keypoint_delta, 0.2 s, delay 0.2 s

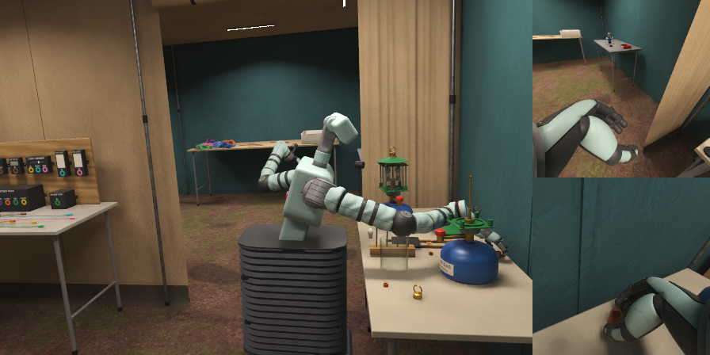R 831 612 1464, 44 88 18, 38 0 -93, 31, tips 13 17 105, 18 61 105, 3 61 105. L 202 411 2362, 60 74 -31, -25 -20 -95, 30, tips 13 -18 104, 18 -61 105, 3 -60 105. Base. Camera 638, -1 18 98, 100 7 0

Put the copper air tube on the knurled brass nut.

R500505500501499496498499505t500501500i499499500m500500500 L500500500499499496501501504t500500500i500500500m500499500 B500500500
